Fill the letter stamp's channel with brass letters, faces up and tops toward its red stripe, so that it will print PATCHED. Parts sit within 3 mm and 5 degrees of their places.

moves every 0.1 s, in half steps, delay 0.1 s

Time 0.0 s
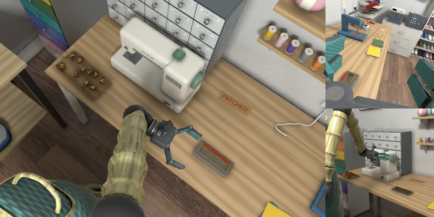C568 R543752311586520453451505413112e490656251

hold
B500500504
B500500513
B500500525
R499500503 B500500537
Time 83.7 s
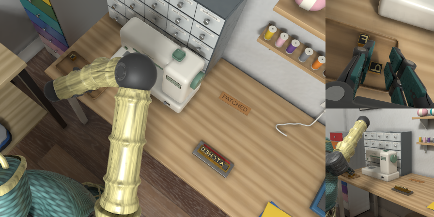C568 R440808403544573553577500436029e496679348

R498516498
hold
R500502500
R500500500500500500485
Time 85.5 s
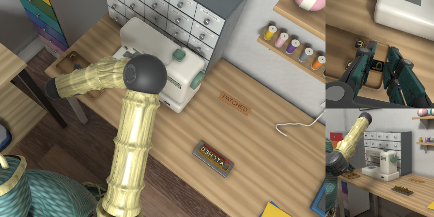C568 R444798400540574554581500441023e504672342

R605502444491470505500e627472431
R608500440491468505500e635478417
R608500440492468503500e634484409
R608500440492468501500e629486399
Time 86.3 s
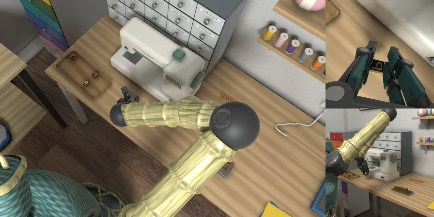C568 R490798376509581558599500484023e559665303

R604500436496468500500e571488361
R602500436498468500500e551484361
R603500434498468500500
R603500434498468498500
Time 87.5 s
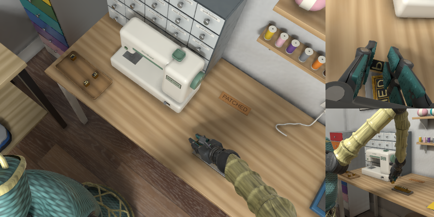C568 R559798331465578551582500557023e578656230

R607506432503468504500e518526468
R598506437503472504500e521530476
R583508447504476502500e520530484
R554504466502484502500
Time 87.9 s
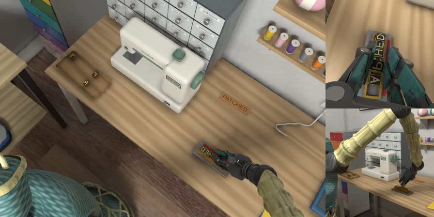C568 R582800315450574545567500574023e582662221

R528500485
R512498499500498498500
R502498502
hold
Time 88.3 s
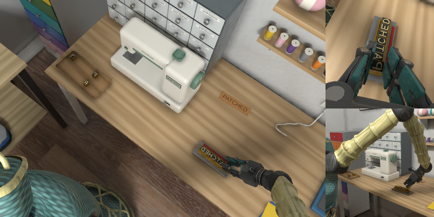C568 R590801310445573542561500579023e584665220

hold
hold
R498498504
R496500503
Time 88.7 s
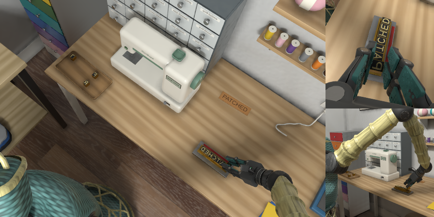C568 R590801310446573542561500579023e585665220

R496506503498502500500
R498510502
R498510502
R498510500
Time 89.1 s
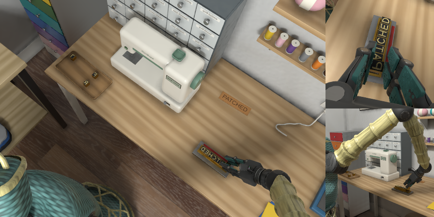C568 R589802311446573541561501579023e585666221

R498510500
R498510502
R498508502
R498508500
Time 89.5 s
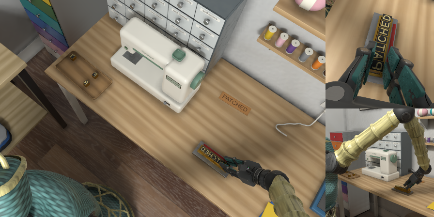C568 R589805311446573541561501579023e586667221

R500508500
R500508500
hold
hold
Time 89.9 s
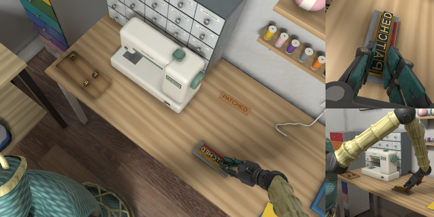C568 R589807311446573541561501579023e587669222

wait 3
R498498500
hold
hold
R498498500500500500511
hold
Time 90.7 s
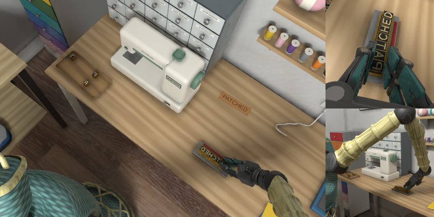C568 R589807311446573541561501579023e587669222

hold
hold
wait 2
R498480500
R498458502
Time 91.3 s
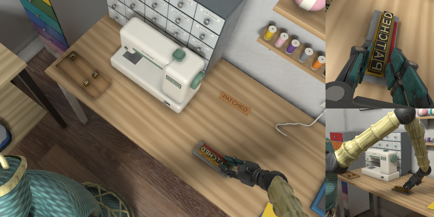C568 R589807311446573542561501579034e587669222

R496430502
R494412503500498500540e446426518
R487408510500498500540e429408554
R480416518500500500540e423410571
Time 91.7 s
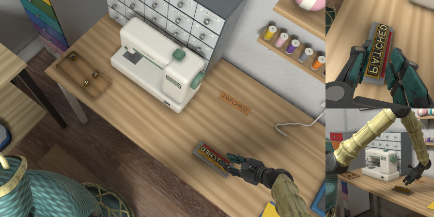C568 R589793311446573542561500579039e579658222

R475438521500500500540e441438551
R474464519500500500532
R482486514
R491496509
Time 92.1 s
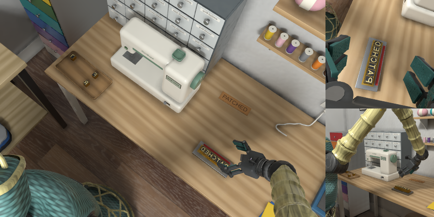C568 R584779315447574541561500579111e566644232

hold
hold
hold
hold
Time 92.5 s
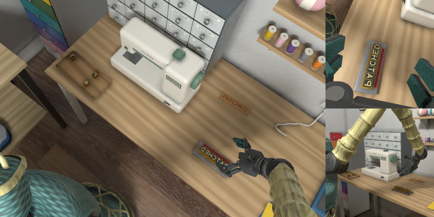C568 R582779316446574541561500579112e566643233

hold
hold
hold
hold
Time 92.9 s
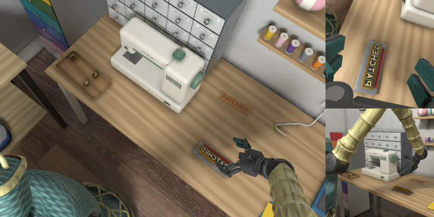C568 R583779316446573541561500579112e566643233

hold
hold
hold
hold
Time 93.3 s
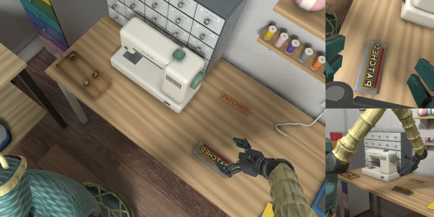C568 R583779316446573541561500579112e566643233

done
